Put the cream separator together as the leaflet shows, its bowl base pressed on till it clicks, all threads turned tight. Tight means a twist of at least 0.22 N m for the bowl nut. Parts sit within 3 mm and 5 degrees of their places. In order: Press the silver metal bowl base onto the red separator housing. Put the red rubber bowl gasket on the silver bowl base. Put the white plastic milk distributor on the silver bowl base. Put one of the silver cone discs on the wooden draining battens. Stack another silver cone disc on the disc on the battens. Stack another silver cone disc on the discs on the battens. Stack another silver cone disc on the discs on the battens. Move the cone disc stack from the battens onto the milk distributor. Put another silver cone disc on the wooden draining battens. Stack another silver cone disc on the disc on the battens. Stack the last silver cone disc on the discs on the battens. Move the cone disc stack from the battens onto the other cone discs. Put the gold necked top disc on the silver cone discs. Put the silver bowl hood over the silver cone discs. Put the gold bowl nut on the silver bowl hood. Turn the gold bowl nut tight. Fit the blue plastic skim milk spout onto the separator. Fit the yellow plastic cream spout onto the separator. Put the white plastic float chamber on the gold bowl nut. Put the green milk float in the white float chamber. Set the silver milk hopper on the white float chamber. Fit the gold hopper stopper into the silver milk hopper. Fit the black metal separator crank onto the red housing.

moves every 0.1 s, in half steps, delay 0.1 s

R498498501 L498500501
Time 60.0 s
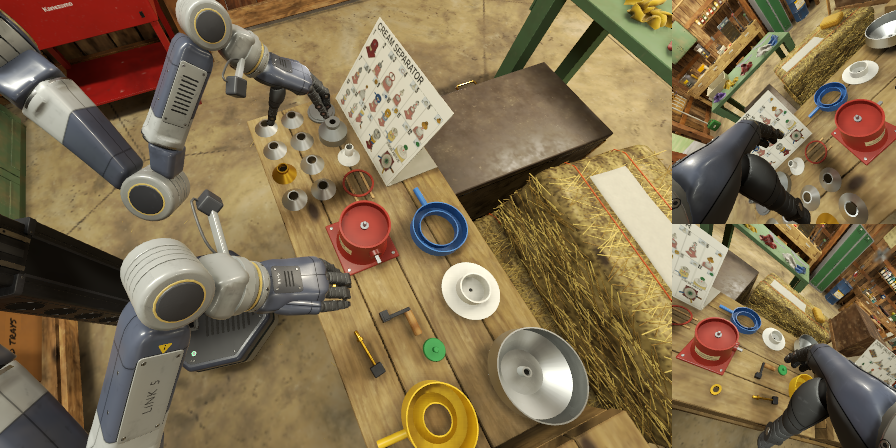C567 R489624275500600501598500520096t515488623i521606624m504606625r487607622l472604602e439614207 L481626365500600500402500480096t515512623i521394624m504394625r487393622l472396602e417624320

L498498501
L500494506501500498500
L503490513501500496500e507502512
L507484519502498492500e509504519
L512478526505498491500e512506524
L514474533505498489500e514506533
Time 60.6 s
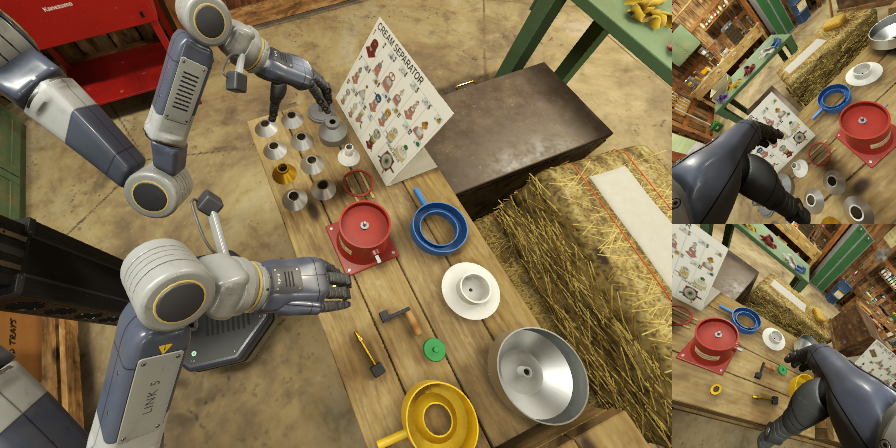C567 R489624275500600501598500520096t515488623i521606624m504606625r487607622l472604602e439614207 L483624368503600501402503479096t515512623i521394624m504394625r487393622l472396602e418625322

L517468538506496485500e514506539
L517464544509496484500e515508545
L516462548509498484500e516508554
L515460552509498484500e515508560
L514458556511498482500e511510565
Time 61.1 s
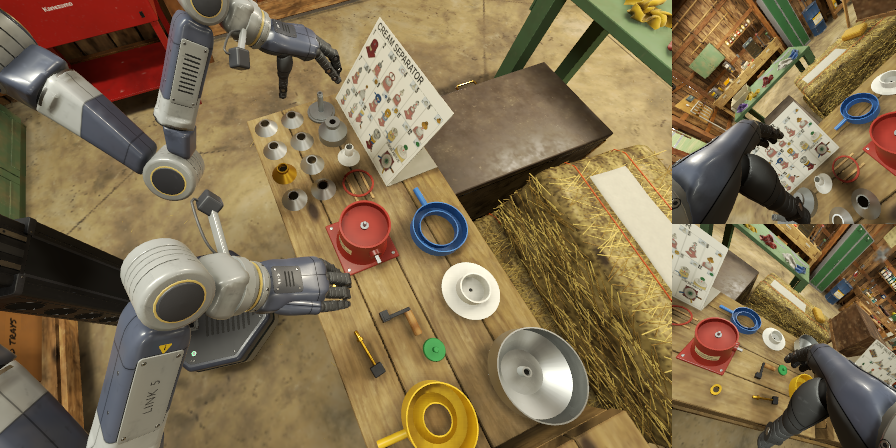C567 R489624275500600501598500520096t515488623i521606624m504606625r487607622l472604602e439614207 L488615379515598508404517477096t515512623i521394624m504394625r487393622l472396602e422627334

L512460555513498483500e506512570
L508464554512500485500e502512575
L506468555512500487500e496510578
L502472554513500489500e489510580
L499480551513502491500e482512582
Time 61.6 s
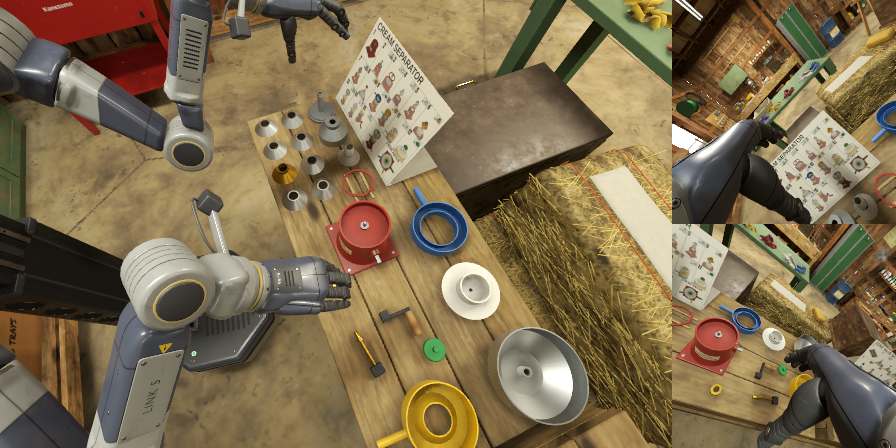C567 R489624275500600501598500520096t515488623i521606624m504606625r487607622l472604602e439614207 L493604394529594520408533479096t515512623i521394624m504394625r487393622l472396602e424629354

L495490548510502494500e476512581
L493498548509504496500e468510578
L490508545507504498500e461510574
L487518542504504501500e454510570
L481526540501504502500e449508567
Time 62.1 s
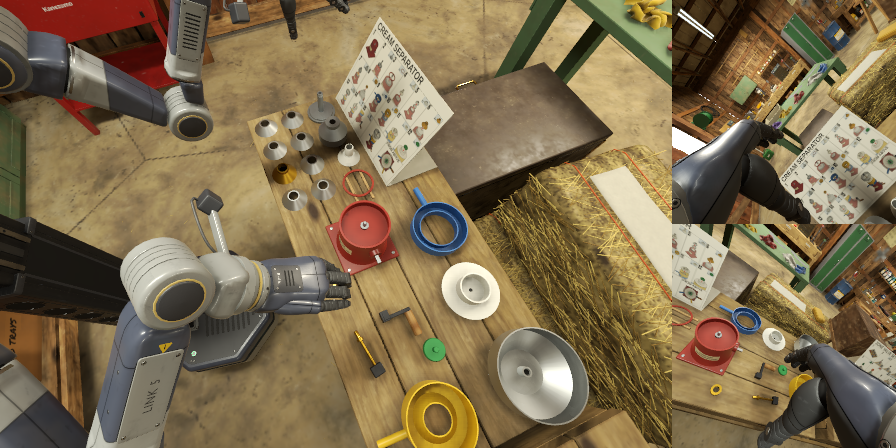C567 R489624275500600501598500520096t515488623i521606624m504606625r487607622l472604602e439614207 L492602408534590528409539485096t515512623i521394624m504394625r487393622l472396602e416632376

L477534537499502504500e445508560
L474542534496502507500e444508553
L471546530494502507500e442506546
L470550527494502509500e442506540
L467552524490502508500e444504532
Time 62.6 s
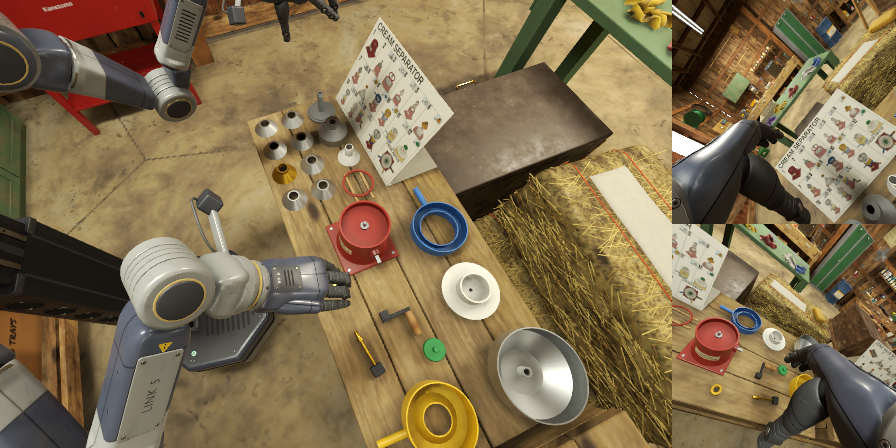C567 R489624275500600501598500520096t515488623i521606624m504606625r487607622l472604602e439614207 L486613418529592526407534487096t515512623i521394624m504394625r487393622l472396602e401635392

L466552520488500507500e443504526
L465550515488500507500e447502521
L465548513487500509500e452502516
L466544510486500507500e457502513
L469540506486498505500e460502510
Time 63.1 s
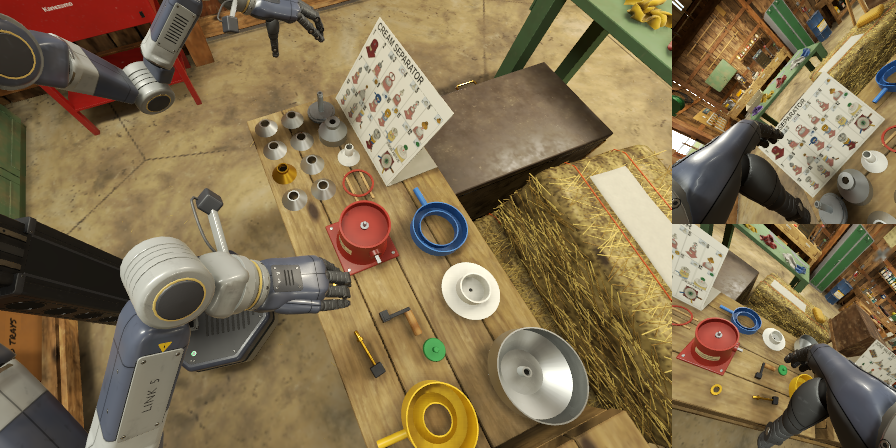C567 R489624275500600501598500520096t515488623i521606624m504606625r487607622l472604602e439614207 L477628423522596516404524484096t515512623i521394624m504394625r487393622l472396602e385636398

L472534505488498505500e465502507
L477528502491498504500e472500505
L479524501491498504500e477500502
L484518500e483500502
L487510501496500501500e489500501
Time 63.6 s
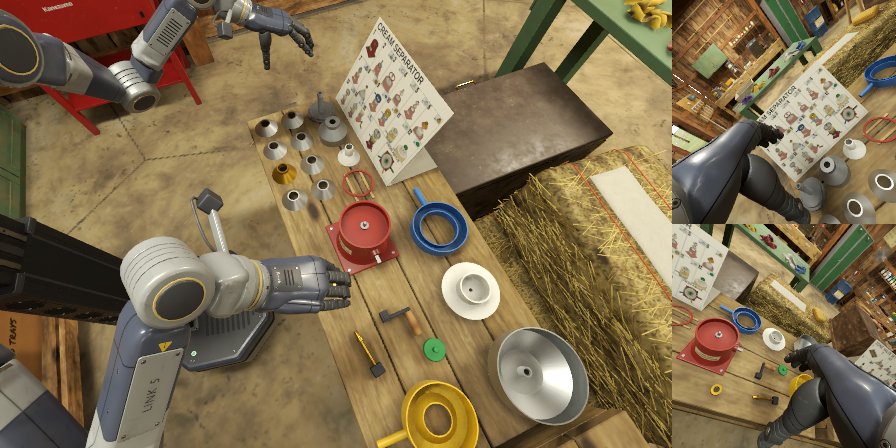C567 R489624275500600501598500520096t515488623i521606624m504606625r487607622l472604602e439614207 L470637424518598505404519480096t515512623i521394624m504394625r487393622l472396602e375637399

L494504498498500501500
hold
hold
hold
hold
hold
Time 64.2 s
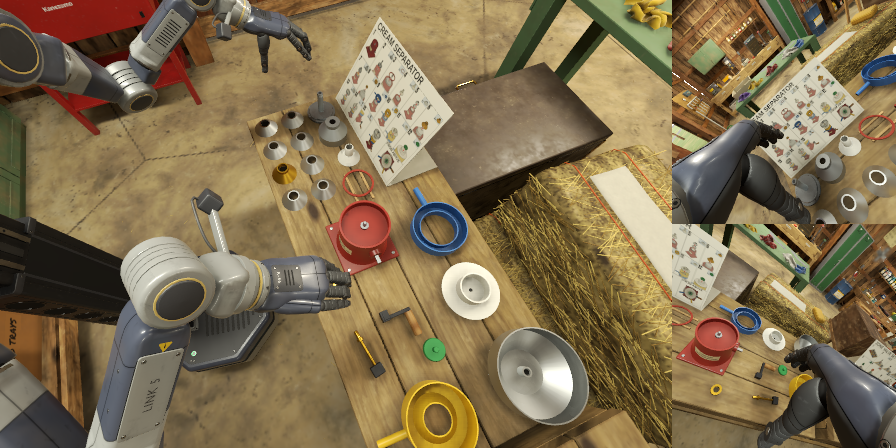C567 R489624275500600501598500520096t515488623i521606624m504606625r487607622l472604602e439614207 L469639424517599504404517480096t515512623i521394624m504394625r487393622l472396602e374637400

L496496499
L494496498
L496498499
hold
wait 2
B503496505
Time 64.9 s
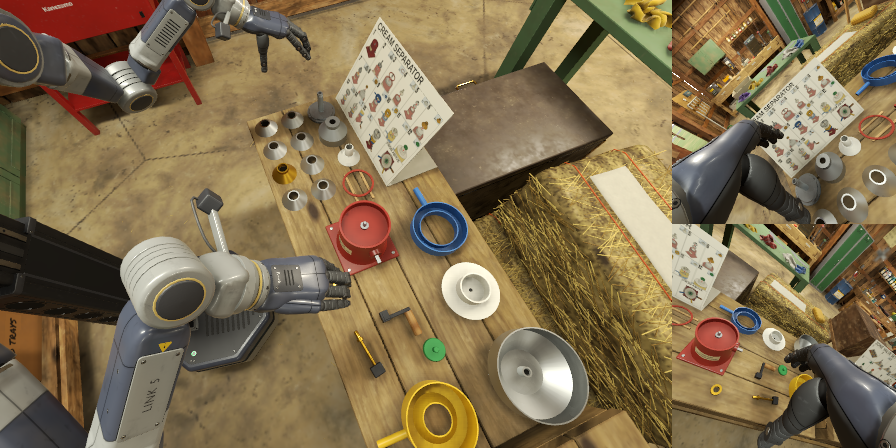C567 R489624275500600501598500520096t515488623i521606624m504606625r487607622l472604602e439614207 L469639424517599504404517480096t515512623i521394624m504394625r487393622l472396602e374637400

B509488515
B517478527
B524468538
B530461547
B535456554
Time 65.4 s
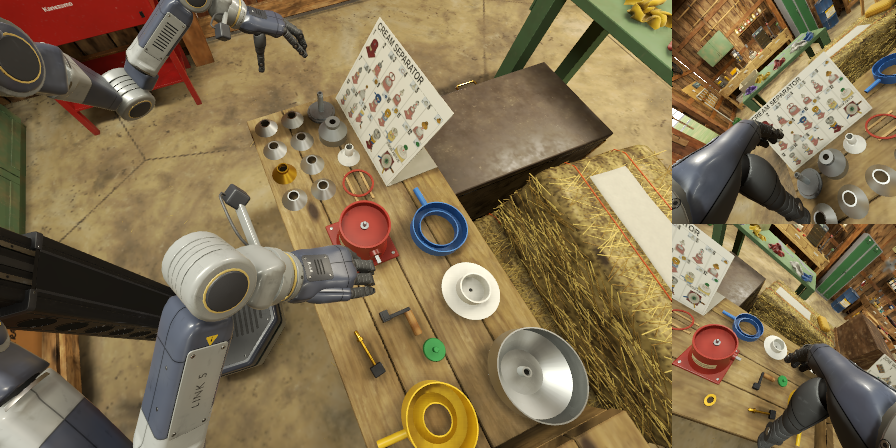C567 R501624279500600500596500530096t515488623i521606624m504606625r487607622l472604602e454614206 L466639425517598505406517471096t515512623i521394624m504394625r487393622l472396602e375637393

B538453558
B539452560
B538453560
B536455556
B532460549
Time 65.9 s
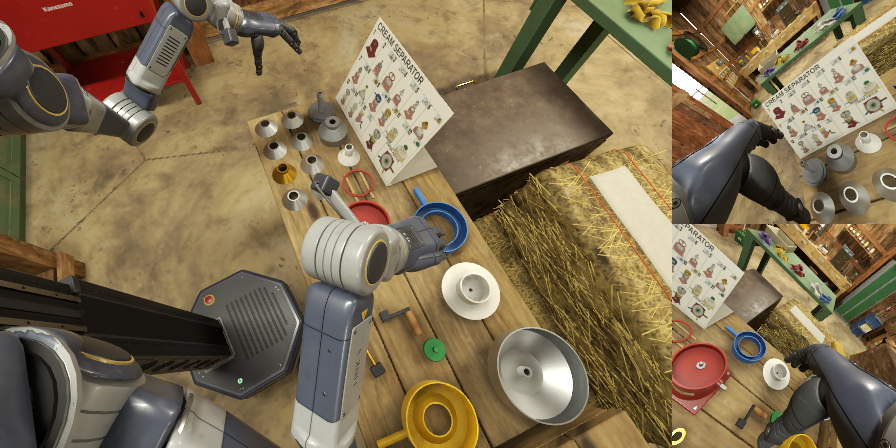C567 R529624291499600500586500550096t515488623i521606624m504606625r487607622l472604602e499614210 L463639425515599509415517450096t515512623i521394624m504394625r487393622l472396602e380637374

B526467541
B519476531
B511485519
hold
hold
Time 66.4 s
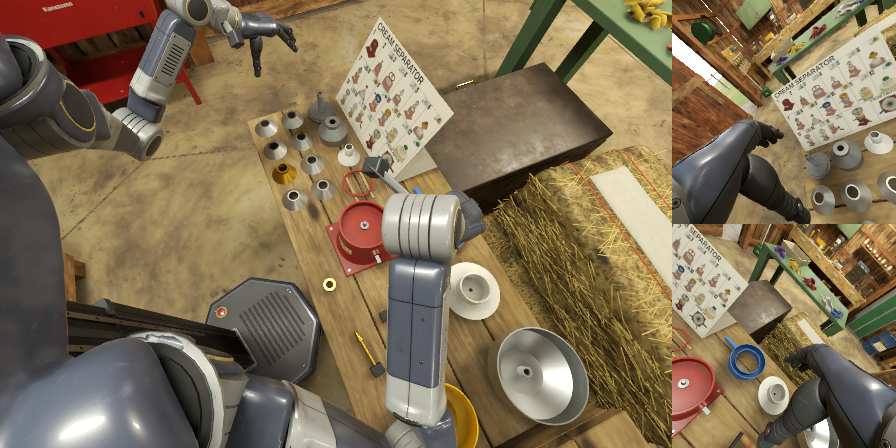C567 R544624300499600500580501560096t515488623i521606624m504606625r487607622l472604602e527614217 L462639425513599511421517440096t515512623i521394624m504394625r487393622l472396602e386637363

hold
hold
hold
hold
hold
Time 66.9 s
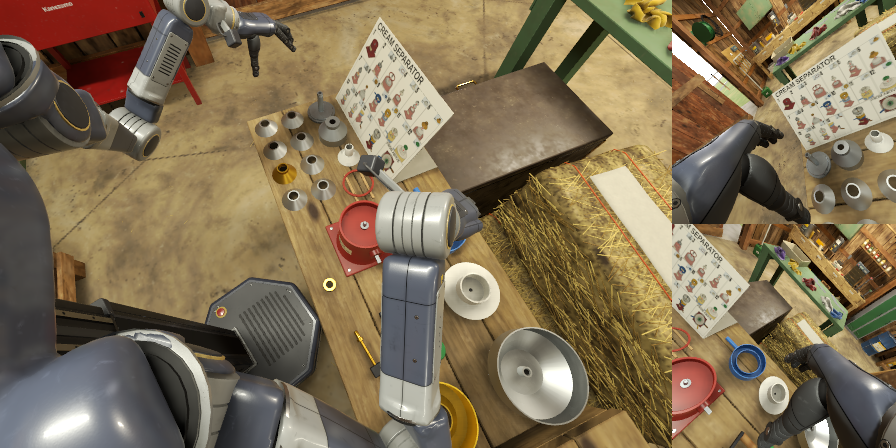C567 R543624300499600500580500560096t515488623i521606624m504606625r487607622l472604602e526614217 L461639426514599510421517441096t515512623i521394624m504394625r487393622l472396602e386637363

hold
hold
hold
hold
R501508498e502508501 L501506498e502506501
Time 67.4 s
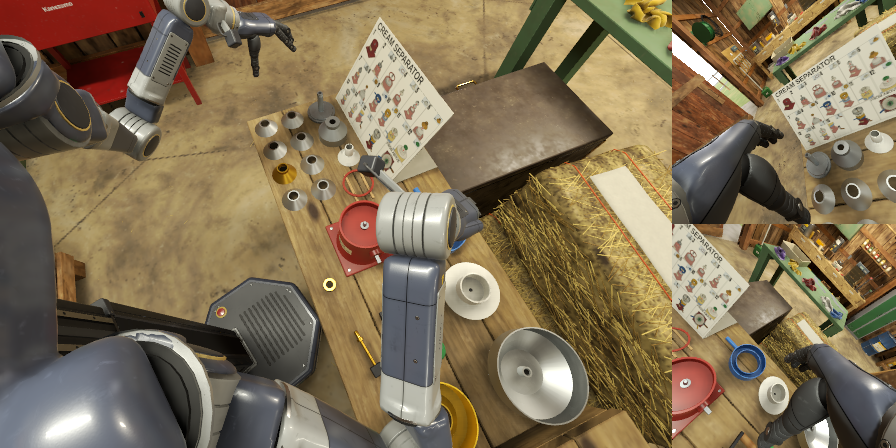C567 R542624300499600500580500560096t515488623i521606624m504606625r487607622l472604602e527614217 L461639426514599511421517441096t515512623i521394624m504394625r487393622l472396602e386637363

R498520499e502520501 L500520497e502520501
R497532497e502534501 L498532499e502534501
R498542499e500542500 L498540499e500540500
R498550499e496548499 L498550499e501544496
R500550497e496548499 L498550499e501544496
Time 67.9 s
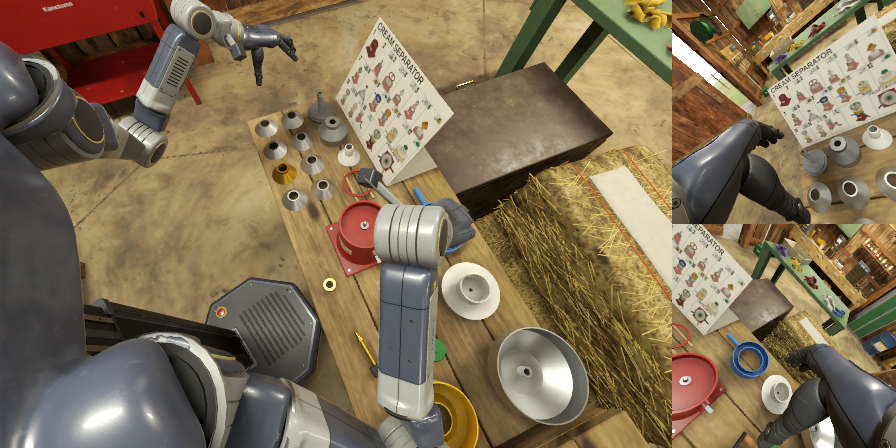C567 R543632300499600500580500560096t515488623i521606624m504606625r487607622l472604602e526621217 L461647426514599511421517441096t515512623i521394624m504394625r487393622l472396602e386644363

R500542497e500544500 L498542499e500542500
R498538499e502540501 L498538499e500540503
R497538497e502540501 L500536497e502540501
R497538497e502540501 L500538497e502540501
R498540499e500542500 L498540499e500540500
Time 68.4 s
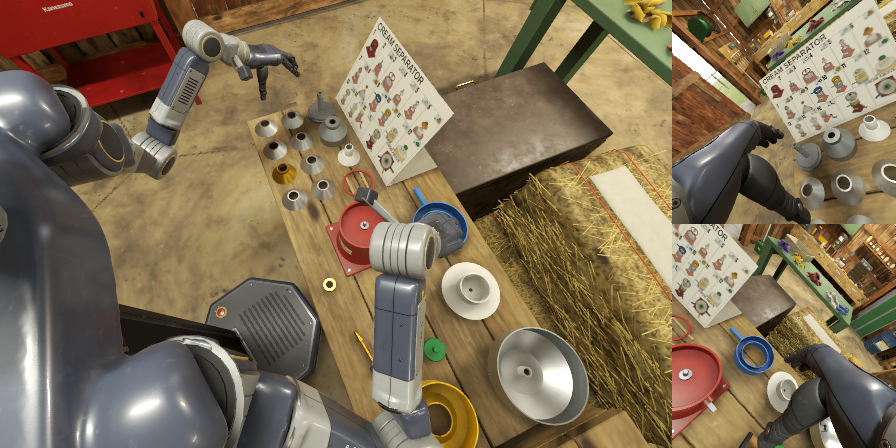C567 R542645300499600500580500560096t515488623i521606624m504606625r487607622l472604602e526633217 L461659426514599511421517441096t515512623i521394624m504394625r487393622l472396602e386656362

R498540499e500540500 L498538499e500540500
R500538497e502538501 L498538499e502540501
R500538497e502540501 L500538497e500540503
R498540499e502540501 L498538499e500540503
R498534499e503536503 L498534499e499538504
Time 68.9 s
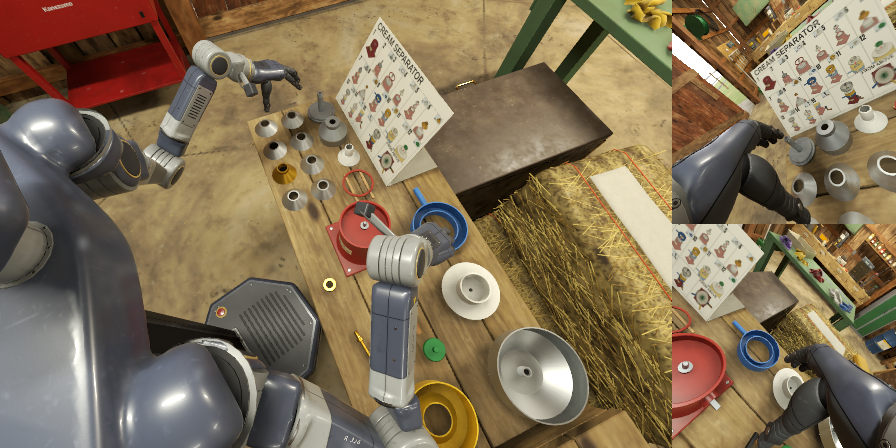C567 R543656300499600500580500560096t515488623i521606624m504606625r487607622l472604602e526645217 L461671426514599511421517441096t515512623i521394624m504394625r487393622l472396602e386667362

R498522499e506528505 L498524499e501532508
R498510499 Le500516506
hold
L497500497
hold
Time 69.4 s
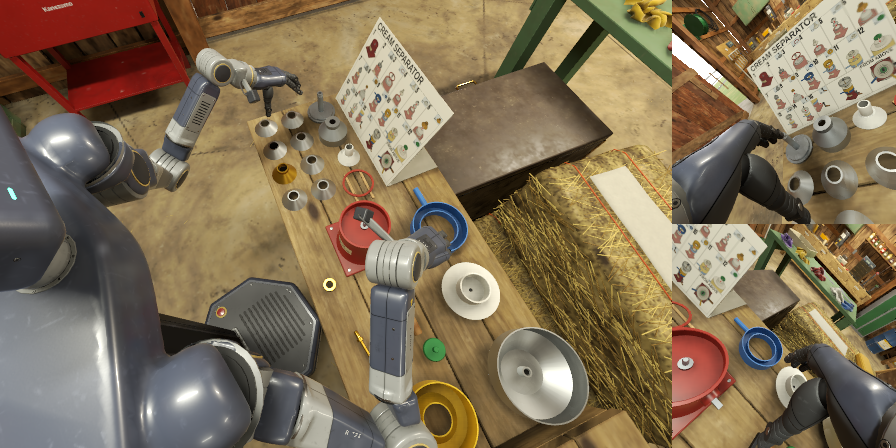C567 R543660300499600500580500560096t515488623i521606624m504606625r487607622l472604602e527651217 L461675426514598511421517441096t515512623i521394624m504394625r487393622l472396602e386673364

hold
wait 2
Li501500500r500516501l500505502
Li502500500m501500500r500543492l502529507
Li502500500m502500500r502562465l506558491
Lr503548448l507558463
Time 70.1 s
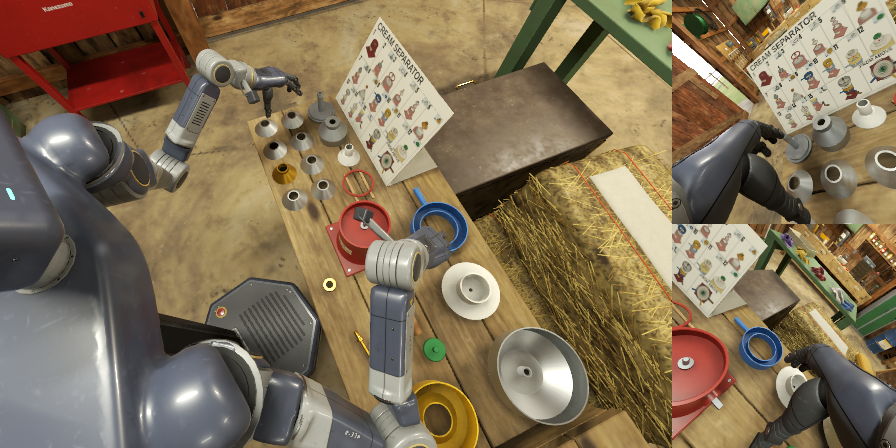C567 R542660300499600500580500560096t515488623i521606624m504606625r487607622l472604602e527651217 L461675426514599511421517441096t515512623i522395624m505394625r487425619l473414608e386673363

Ll505533455
Ll501507467
Ll500500489
R500500497 Lr500499495l500500495
R504500485501500498500
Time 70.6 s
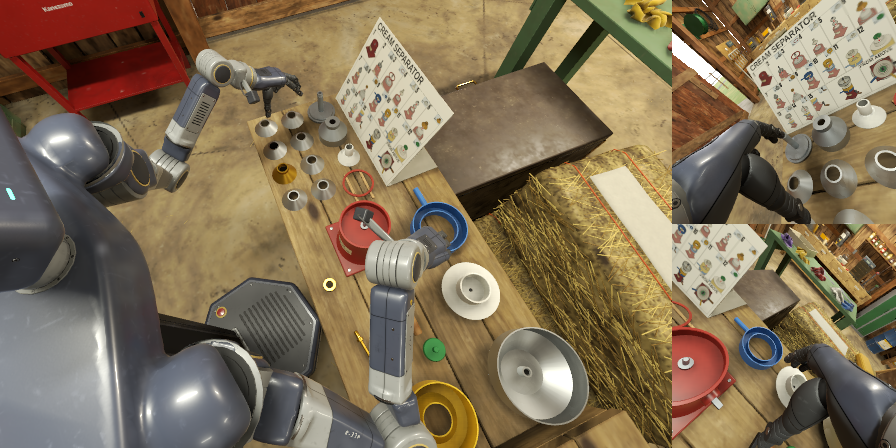C567 R543660300499600500580500560096t515488623i521606624m504606625r487607622l472604602e527651217 L461675426514599511421517441096t515512623i523394624m506394625r490461570l479461562e386674363

R509500468503500497500 L500498500t500498501i501504501m500502500
R518502445505500494500 L509502508499496502500t500489501i501514501m500511500
R526504423508500491500 L520508520497492503500t500489501i500514501m500512500
R532506407508500488500e424536420 L537514540496486505500t500486501i500511500m500512500
R534506401509500487500e410536424 L552520560495480506500t500488500i500511500m500512500
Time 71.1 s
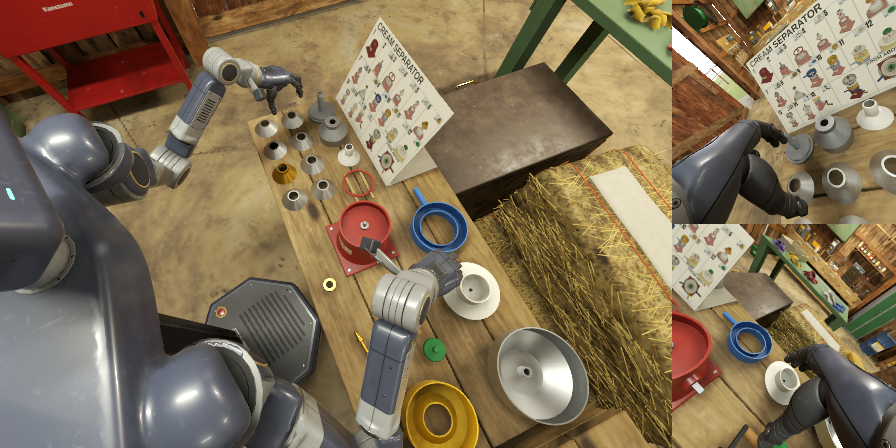C567 R548661286505600505580493560096t515488623i521606624m504606625r487607622l472604602e518656206 L464677429511599509424515437080t515502624i524408626m506405625r490460566l478461560e387672365

R536506399509500487500 L563528572492476506500t500488500i500511500m500512500
R536506399508500488500 L569530577491474508500t500488500i500511500m500512500
R535506404509500489500 L566528574492476509500t500489500i500505500m500512500
R531504411509500489500 L560524569494476508500t500492500i500505500m500505500
R521504432505500491500e451530511 L547518553496480505500t500498500i500504500m500505500
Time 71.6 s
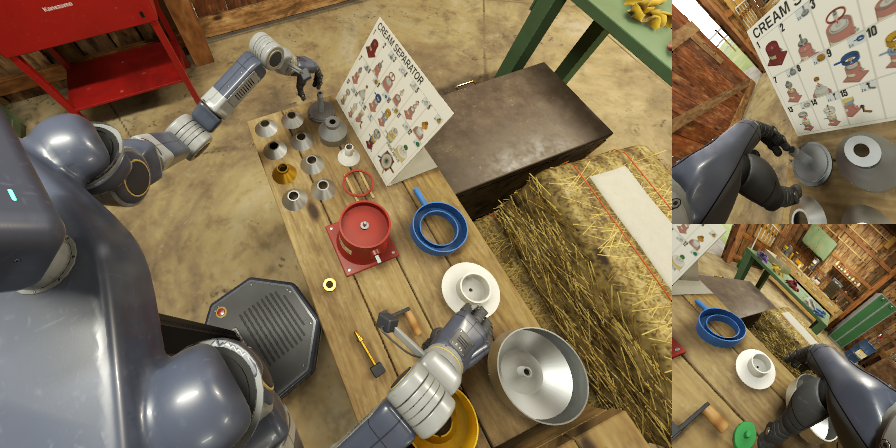C567 R558663259517598514578478559096t515488623i521606624m504606625r487607622l472604602e492666191 L481685449502600502439503421046t515484625i524422626m506423625r490460566l478461560e404660380

R515502455502500494500e475530526 L531512534499488502500t500502500i500501500m500501500
R507502477e492518519 L514506517500494500500t500496499i500503499m500504499l501500499
Lt500499500i500501500m500501500l501500500
Lt500494499i500504499m500503499r500500499l500500499
R498498499 Lt499500500i500499500m501499500r500501500l500500501
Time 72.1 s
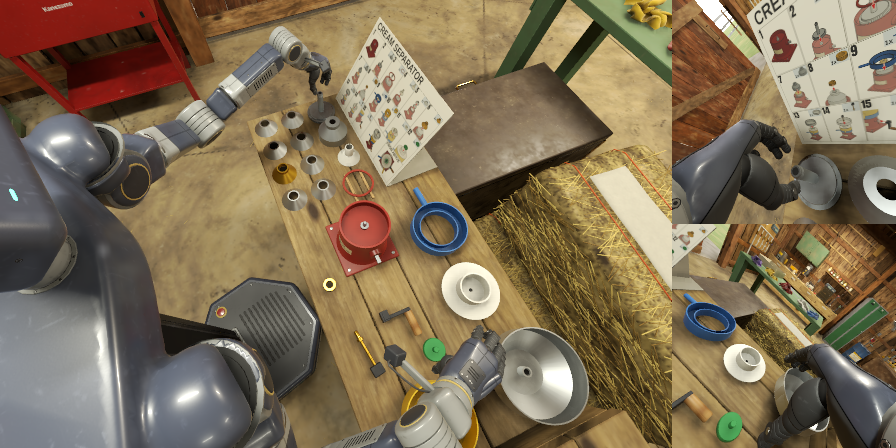C567 R561663251521597516577474558096t515488623i521606624m504606625r487607622l472604602e484672195 L487687455500600500446500416040t515481624i524426625m506426625r490460566l479461559e414652384

Li500499500
Lt500502501r500500501
L500500500t500501500
hold
Ll500500499
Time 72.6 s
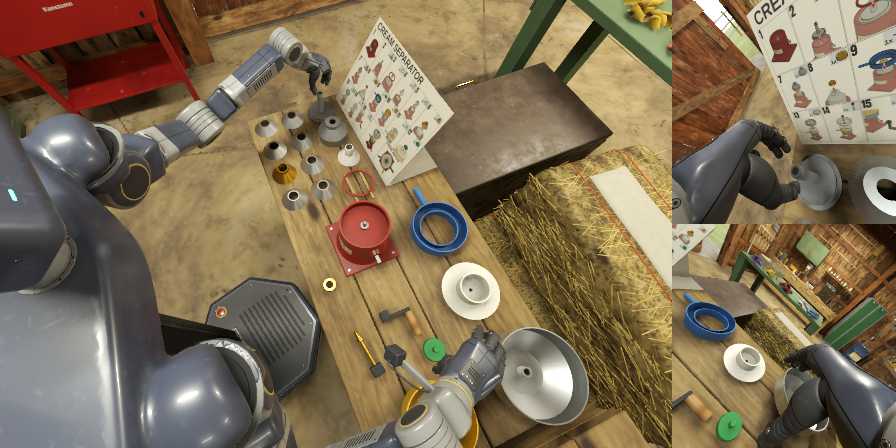C567 R562663251520597515577474558096t515488623i521606624m504606625r487607622l472604602e484672195 L487687455500600500446500416040t515481624i524426625m507426625r490460566l479461560e414653384

hold
L497500500
hold
L498504499
L498514499
L498526499
L497538497e498508496
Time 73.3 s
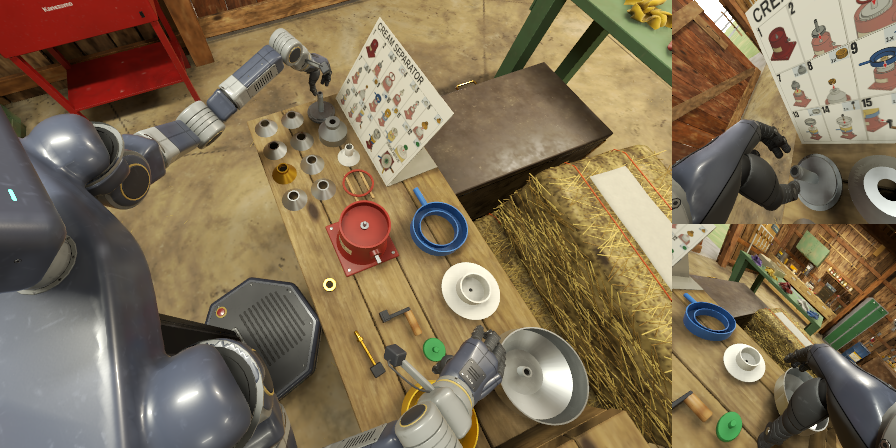C567 R562663251520597515577474558096t515488623i521606624m504606625r487607622l472604602e484672195 L487689456500600500446500416040t515481624i524426625m507426625r490460566l479461559e414653384

L497544497
L497544500
L498546499
L498546499500498500500
L497542497
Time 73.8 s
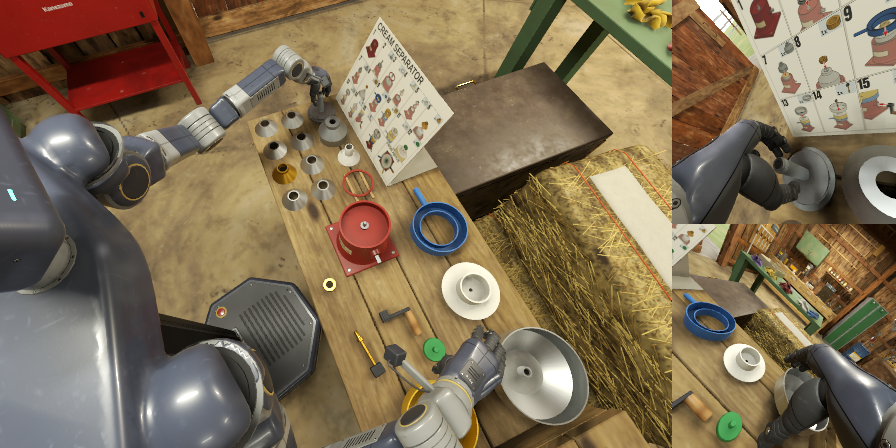C567 R561663251521597515577474558096t515488623i521606624m504606625r487607622l472604602e484672195 L487701456500600500445500416040t515481624i524426625m507426625r490460566l479461559e414656382

L496532499500500500500
L497520500
L498510499
hold
hold
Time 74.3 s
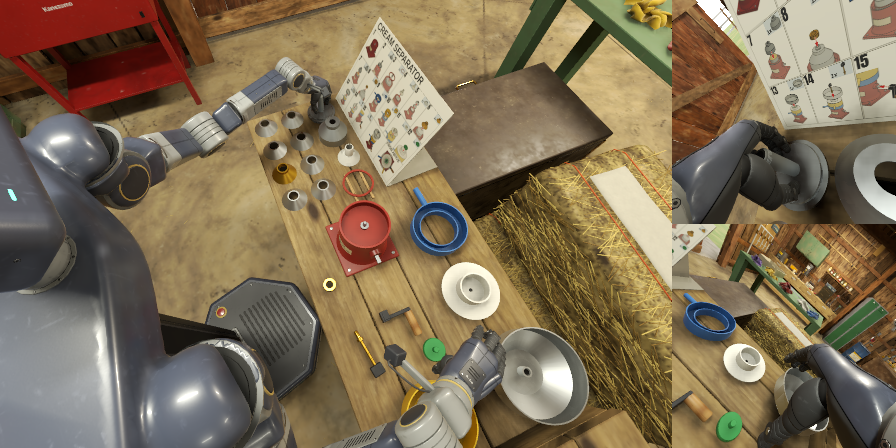C567 R562663251520597515577474558096t515488623i521606624m504606625r487607622l472604602e484672195 L487709456500600500446500416040t515481624i524426625m507426625r490460566l479461559e415658380

Lt500498500i500502500m500502500
Lt500496500i500505500m500504500
Lt500496500
Lt500496500i500505500m500504500
Lt500497500i500505500m500504500
Lt500497500m500504500
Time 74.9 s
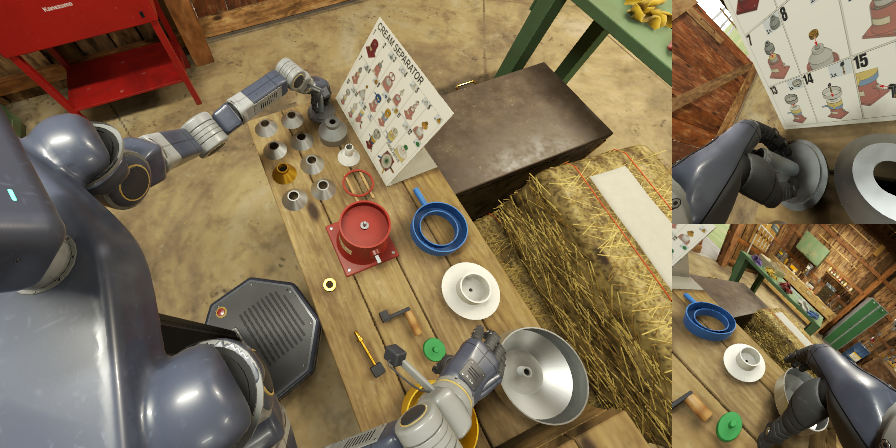C567 R562663251520597515577474558096t515488623i521606624m504606625r487607622l472604602e484672195 L487709456500600500446500416030t515476624i524431625m507430625r490460566l479461559e415658380

Lt500497500i500505500m500504500
Lt500496500i500505500m500504500
Lt500496500i500505500m500504500
Lt500496500i500505500m500504500
Lt500496500i500505500m500504500
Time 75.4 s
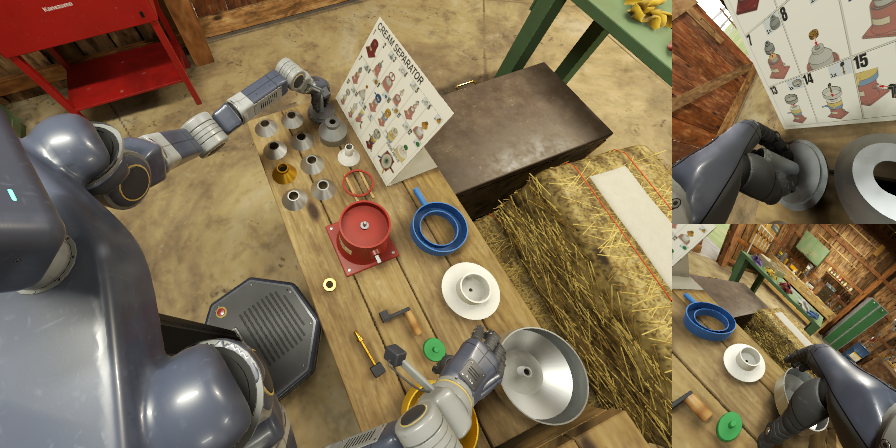C567 R562663251520597515577474558096t515488623i521606624m504606625r487607622l472604602e484672195 L487709456500600500446500416019t515471624i524439625m507437625r490460566l479461559e415658380

Lt500501500i500505500m500504500
L498498499i499500500m500504501
Li499499499m500504500
Lm500505500
Lt500497499i500503499m500501499
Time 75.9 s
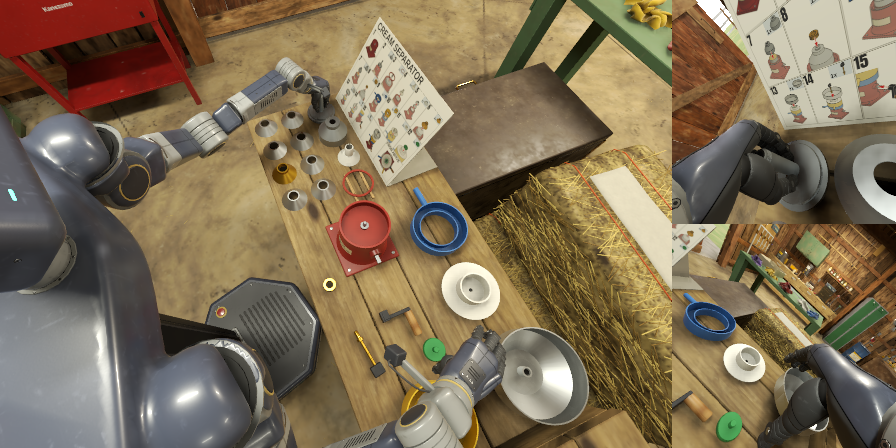C567 R562663251520597515577474558096t515488623i521606624m504606625r487607622l472604602e484672195 L487709456500600500446500416016t515472624i523440625m507442626r490460566l479461559e415658380

Lt501492498i500506499m499503498r500500498l500500499
Lr500500497l501500497
Lt500492499m499504499
Lt500491498i499505498r500500497l501499497
Lt500490498i499506498m500503499r500500497l501500497
Li499507498m500504498l500500498
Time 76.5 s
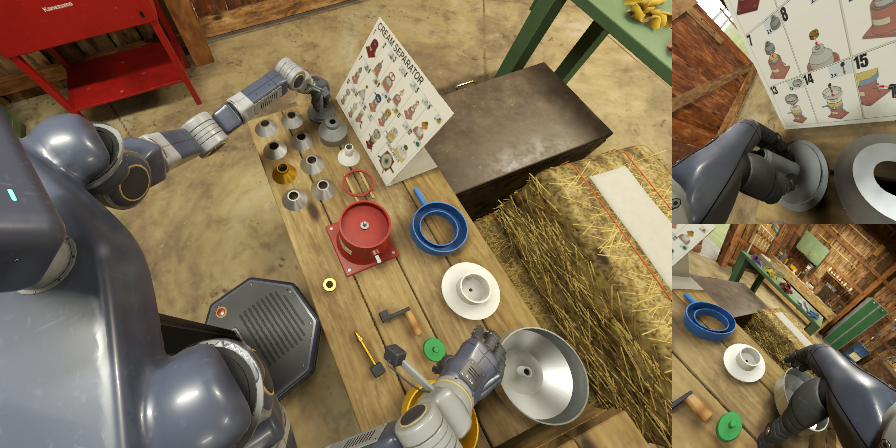C567 R561663251520597515577474558096t515488623i521606624m504606625r487607622l472604602e484672195 L487709456500600500446500416013t515470624i524442625m506444625r490460563l479461556e415658380

Lr500500497l500500498
L498498499i498507498l500500498
L500486497
L500470497m500503499r499499498l500499498
L501448493500502500500t502488497
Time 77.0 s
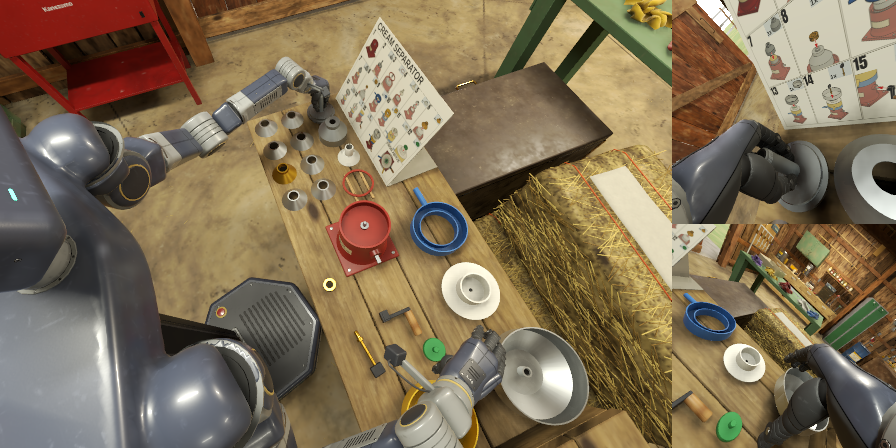C567 R562663251520597515577474558096t515488623i521606624m504606625r487607622l472604602e484672195 L487707455500600500446499416012t514470624i524442626m506444625r491460559l479461553e415658380

L501434483500504500500t502486496i499508497m500504498r500499498
L507424467500506500500t502485496i498509497m500506497r500499498l500499499e485492508
L511420449500508500500
L516430432500512500500m500505498r500499499
L519448419500518500500t502486496r500498499l500499500
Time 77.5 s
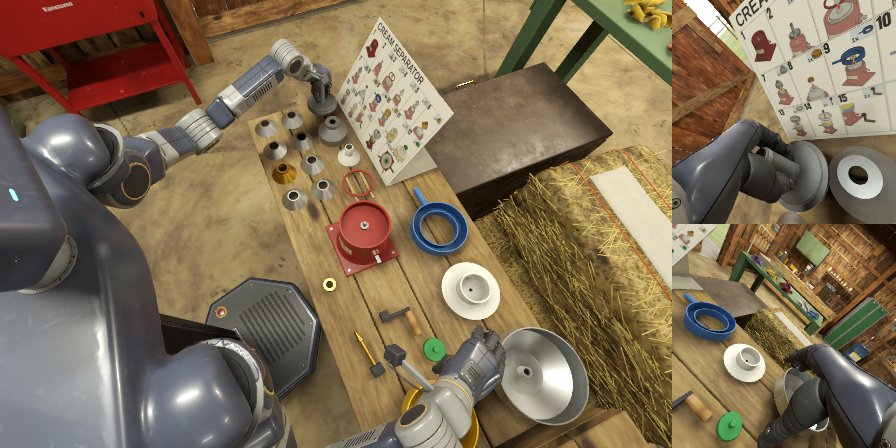C567 R561663251520597515577474558096t515488623i521606624m504606625r487607622l472604602e484672194 L489689447500600500441500419012t515470624i523442626m506444625r490459556l478459551e412657382

L522464409500522500500
L525472403499524502500
L526476399497522500500e499512489
L526480399497522500500e501510490
L526480399500522500500e506510490
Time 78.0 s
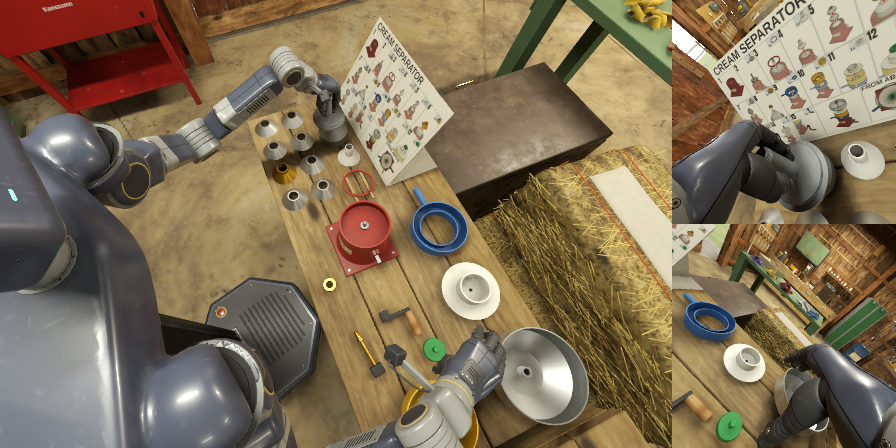C567 R562663251520597515577474558096t515488623i521606624m504606625r487607622l472604602e484672195 L496680421500600500426500432012t515470624i523442626m506444625r490457556l478458551e410662378

L526480399500522500500e511510491
L526478399497522500500e516506493
L526478399497522500500e521502494
L524478400500522500500e524500494
L523480399500522500500e525498495
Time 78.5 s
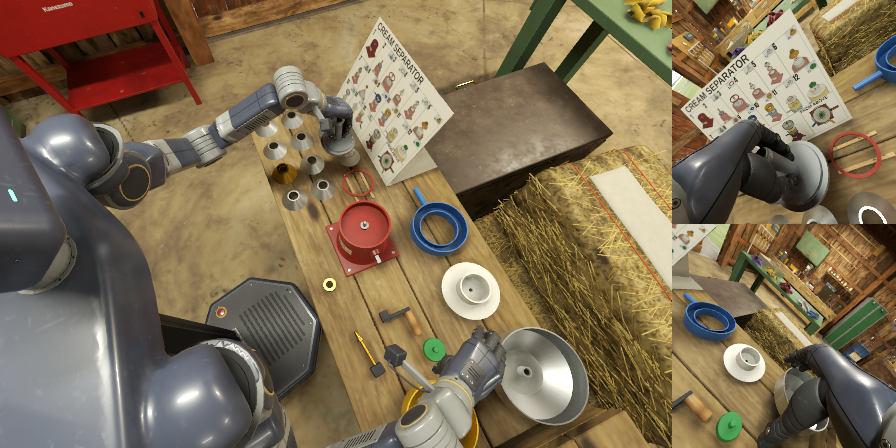C567 R562663251520597515577474558096t515488623i521606624m504606625r487607622l472604602e484672195 L503675393500600500414500449012t515470624i523442626m506444625r490457556l478458551e413664376

L524478400500522500500
L525478400500524500500
L524480400497524500500
L525482400497524500500
L525484400500522500500i498510496
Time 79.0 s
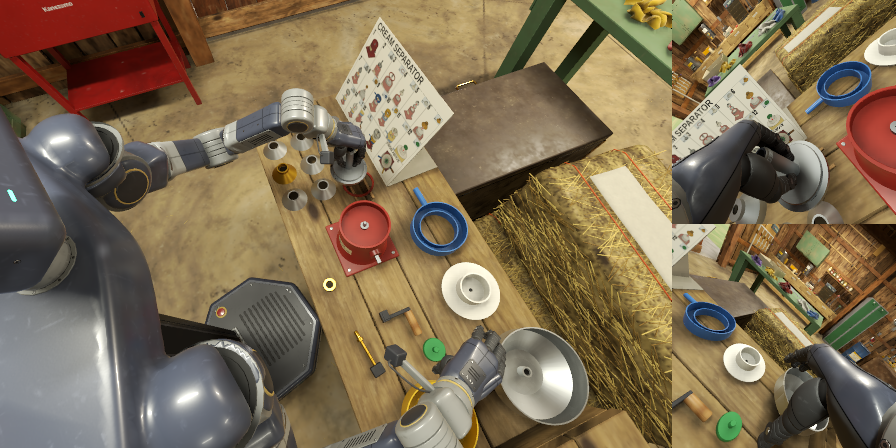C567 R562663251520597515577474558096t515488623i521606624m504606625r487607622l472604602e484672195 L511670365500600500405500469012t515470624i523442626m506444625r490457556l478458551e422663374

L524488400500520500500e545486491
L525490400500520500500e546484489
L523492402498520499500e548488483
L520496412498520499500e542490481
L515498426500518500500
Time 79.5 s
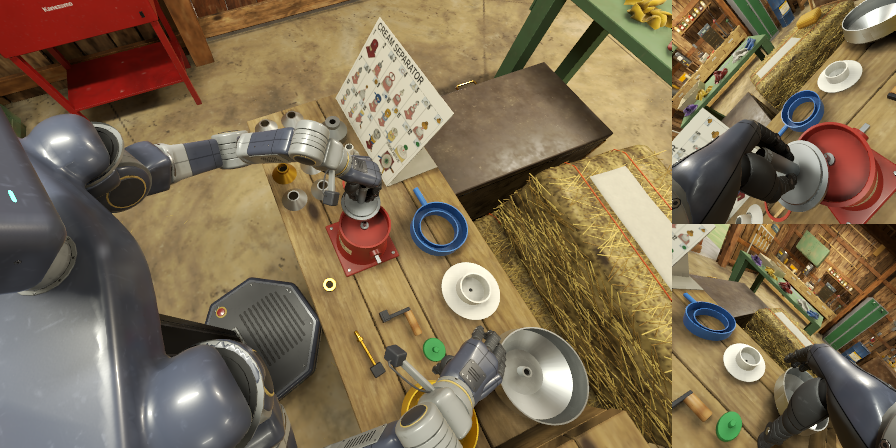C567 R562663251520597516577474558096t515488623i521606624m504606625r487607622l472604602e484672195 L518668338500600500401500489012t515470624i523442626m506444625r490457556l478458551e435660370

L510506451500512500500
L505516475
L499514492
L496504499498500499500
L497498500m500504498
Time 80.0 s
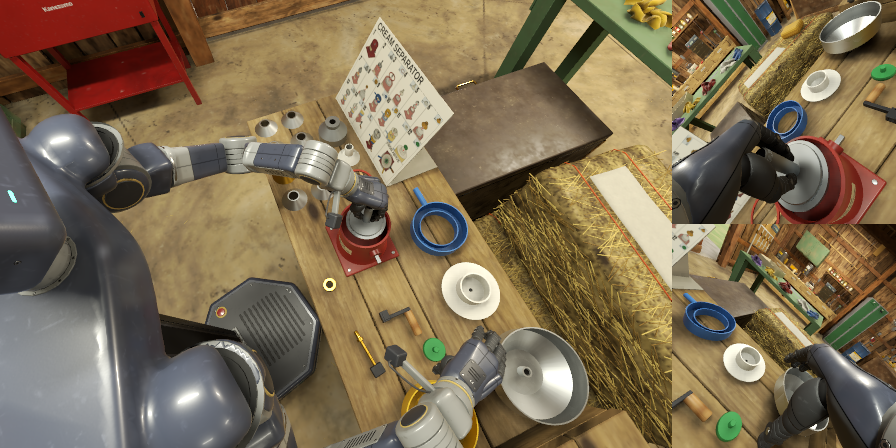C567 R562663251520597516577474558096t515488623i521606624m504606625r487607622l472604602e484672195 L520671328499600500400499496012t515470624i523442626m506444625r490457556l478458551e439660366

hold
L497498500
L496500502500500497500
L496504502498500496500
L494512500498500496500
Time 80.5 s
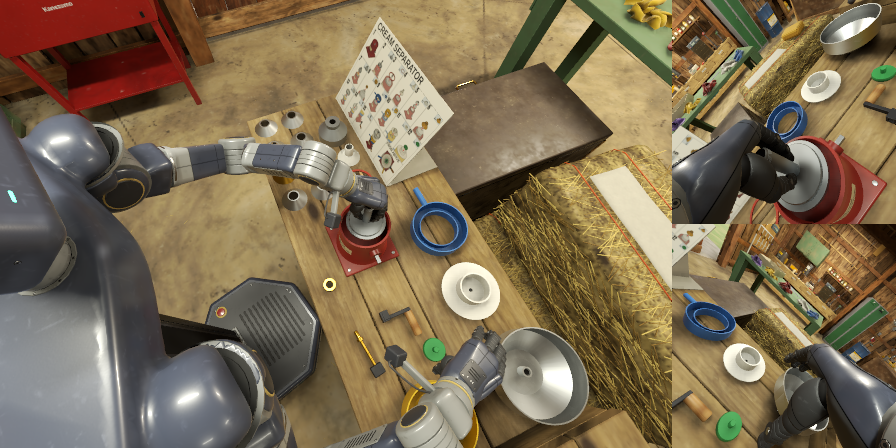C567 R562663251520597516577474558096t515488623i521606624m504606625r487607622l472604602e484672195 L520671328501600500400501496012t515470624i523442626m507444625r490457556l478458551e438660366

L494518500
L497518500
L499518502
L497510500
hold
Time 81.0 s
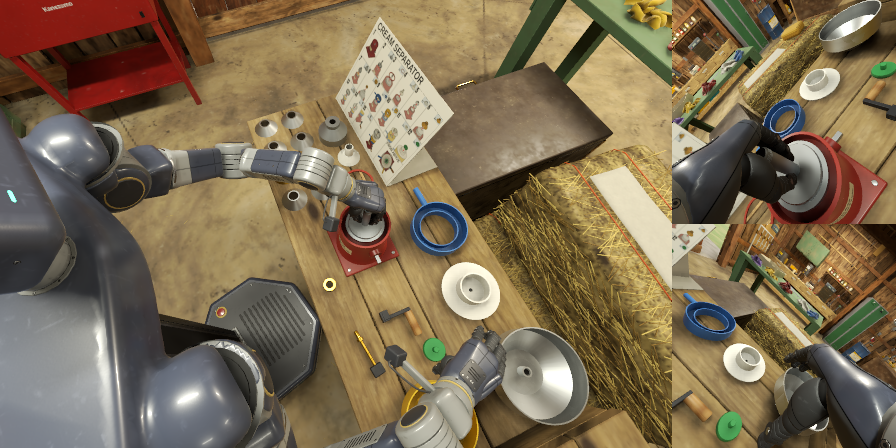C567 R562663251520597516577474558096t515488623i521606624m504606625r487607622l472604602e484672195 L520677328502600499400502496012t515470624i523442625m507444625r490457556l478458551e435664365

L497500500
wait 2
L497504500
L497510500t503486496i498511496m499503499
L497516500
L497522500
L497526500
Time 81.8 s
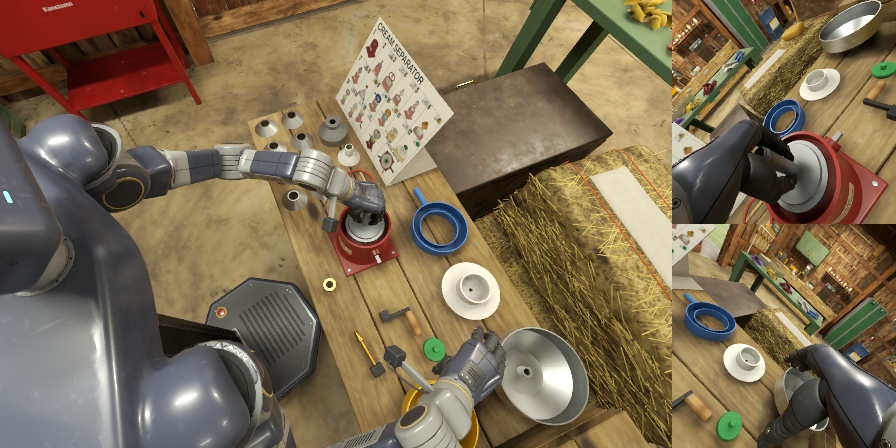C567 R561663251521597516577474558096t515488623i521606624m504606625r487607622l472604602e484672195 L520677328503600499400503496011t515470624i523442625m506444625r490457556l478458551e434665365

L499526502
L499530502t502486496i499508497m500506497
L499534502
L499536502
hold
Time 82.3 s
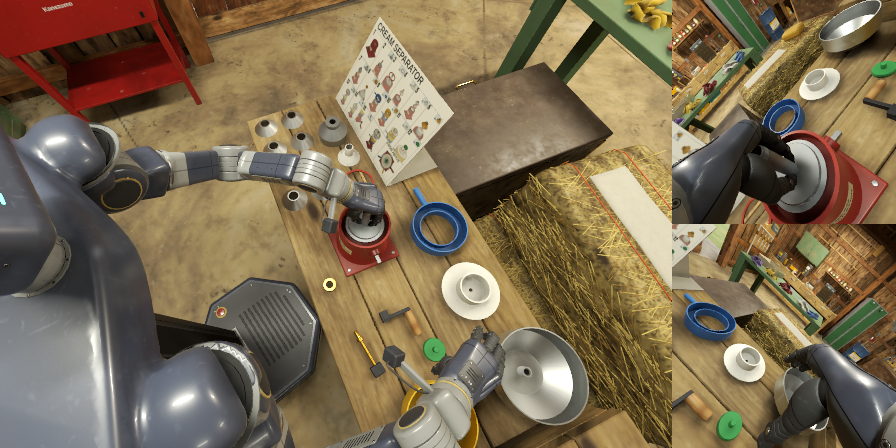C567 R561663251521597516577474558096t515488623i521606624m504606625r487607622l472604602e484672195 L520678328503600499400503496011t515470624i524443625m506445624r490457556l478458551e433665364

hold
L499528502
L499520502
L497512500e495502503
L497504500
